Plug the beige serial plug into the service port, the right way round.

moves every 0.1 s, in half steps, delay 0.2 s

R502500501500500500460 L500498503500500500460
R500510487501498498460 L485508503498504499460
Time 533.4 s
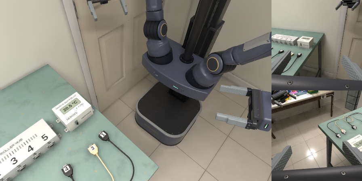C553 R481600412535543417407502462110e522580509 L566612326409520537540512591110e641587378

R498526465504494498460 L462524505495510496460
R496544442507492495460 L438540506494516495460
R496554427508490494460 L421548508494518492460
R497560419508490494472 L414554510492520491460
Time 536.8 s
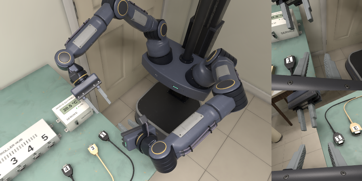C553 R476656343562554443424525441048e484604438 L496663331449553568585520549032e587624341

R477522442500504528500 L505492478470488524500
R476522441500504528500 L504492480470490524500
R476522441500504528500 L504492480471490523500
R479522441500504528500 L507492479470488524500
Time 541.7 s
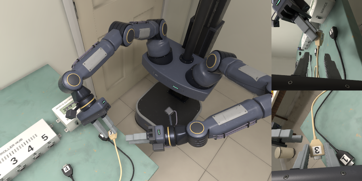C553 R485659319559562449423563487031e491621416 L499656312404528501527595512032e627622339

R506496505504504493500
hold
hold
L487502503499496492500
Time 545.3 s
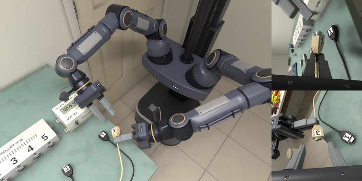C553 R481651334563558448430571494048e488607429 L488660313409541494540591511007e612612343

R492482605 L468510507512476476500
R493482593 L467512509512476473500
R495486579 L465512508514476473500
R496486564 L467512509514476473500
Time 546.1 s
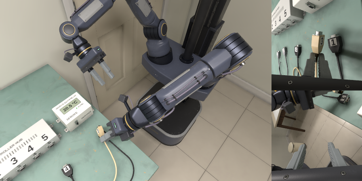C553 R478644369563558448429571494048e492588457 L475665315431569480559570540007e579597366

L468512510513476475500
L469510513512478476500
L469508516509482479500
L468508520507484485500
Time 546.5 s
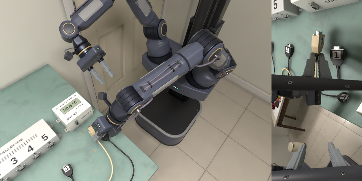C553 R478644370563558448430571494048e492588457 L468668317449583477563554557007e562602375

L470504524505490491500
L477500522
L486498517
L495500509500500500500
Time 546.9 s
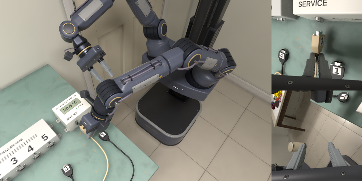C553 R478644370563558448430571494048e492588457 L461670321462590477561543566007e550613377

hold
hold
hold
hold
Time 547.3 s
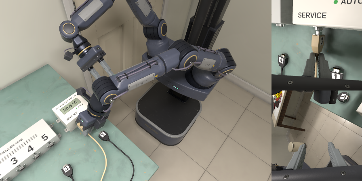C553 R478644370563558448430571494048e492588457 L459670323463590477562543566007e548615378

hold
R504498498 L504498498
hold
hold
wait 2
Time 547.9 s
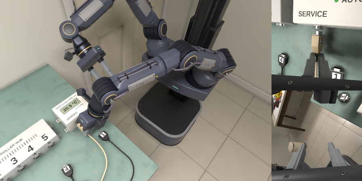C553 R479644370563558448430571494048e492588457 L459670323463590477562543566007e548615378

L502498504500502500500
L499498504
L498498506
L498498506
L496498507
L494498511
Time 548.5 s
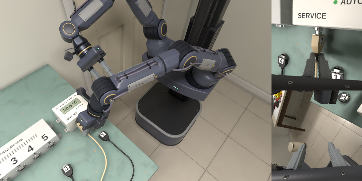C553 R479644370563558448430571494048e492588457 L459670323463590477562542566007e548616378

L491498511502500501500
L490498512
L489500514
R502498501 L490498515
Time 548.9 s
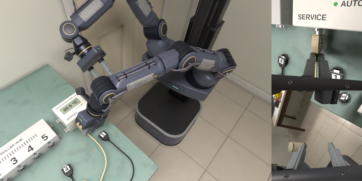C553 R479644370563558448429571494048e492588457 L459670324463590477562542566007e547617378

hold
hold
L488496518
L487494523
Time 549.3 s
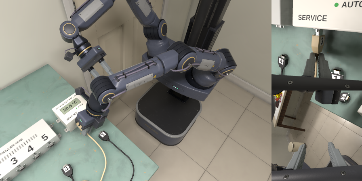C553 R479644369563558448429571494048e492588457 L458670324464590477562542566007e547617378

L485494524
L481496526
L481496526
L482496524
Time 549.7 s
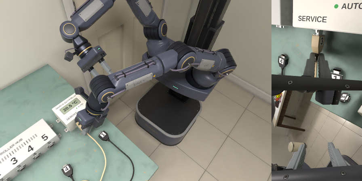C553 R479644369563558448429571494048e492588457 L458670324464590476562542567007e547617379

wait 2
L490498515
L498498506
L503498503
L506498499
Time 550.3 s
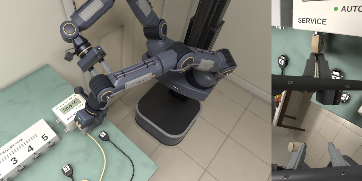C553 R479644369563558448429571494048e492588457 L458670325464590476562542566007e546618379

R502500501 L506498499
R503498500 L507498498
hold
hold
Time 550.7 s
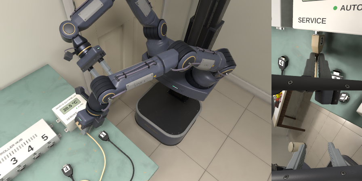C553 R478644370563558448430571494048e492588457 L458670325462590478562542566007e547616378

L506498499
L504496501500500500522
hold
L502496501
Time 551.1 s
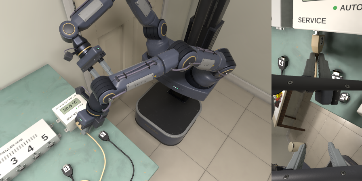C553 R478644370563558449430571494048e492588457 L458670325462590478562542566007e548616378

hold
L504498501
hold
L504494501
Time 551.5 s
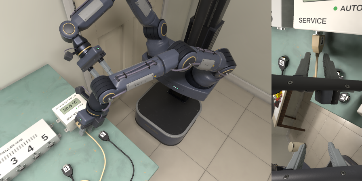C553 R479644370563558448430571494048e492588457 L458670325462590478562542566027e548617378

L512476507
L521454512
R504498501 L530432517
L535422521
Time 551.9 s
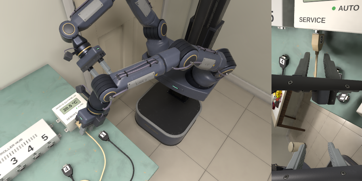C553 R478644370563558448430571494048e492588457 L459667325462590478562542566029e548615379

L533428520
L528440516
L518466507
L507486504
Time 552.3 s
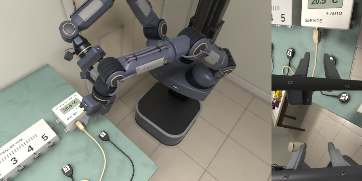C553 R479644370563558448430571494048e492588457 L464654329462590478562543566029e554605382

hold
hold
hold
hold
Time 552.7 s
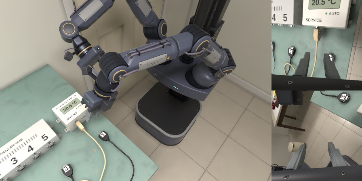C553 R478644370563558448430571494048e492588457 L466650330462590478562542566029e556603383

hold
hold
hold
hold
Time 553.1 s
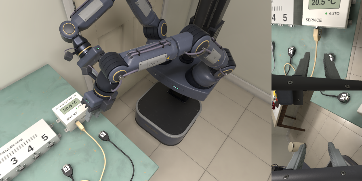C553 R479644370563558448430571494048e492588457 L466650330462590478562542566029e556603383

hold
hold
hold
hold
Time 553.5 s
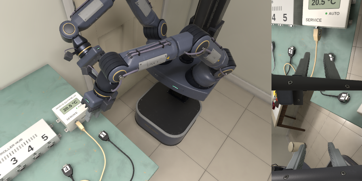C553 R479644370563558448430571494048e492588457 L466650330462590478562542566029e556603383

done
